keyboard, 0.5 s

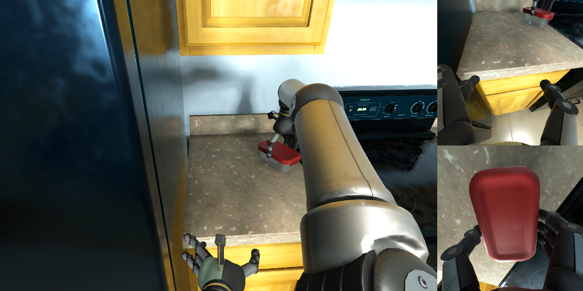R 244 472 785, -3 100 1, 83 2 55, 92, tips 0 -58 145, 23 52 146, 0 52 146, -23 52 147. L 23 495 355, 16 42 89, 99 0 -17, 109, tips 0 64 145, 23 -99 132, 0 -63 147, -23 -102 129. Camera 1452, 0 50 87, 100 0 0

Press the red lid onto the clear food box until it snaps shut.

R> r6 s2 i1 z14 thumb 0 -22 -1 index 0 17 0 middle 0 17 0 ring 0 17 0
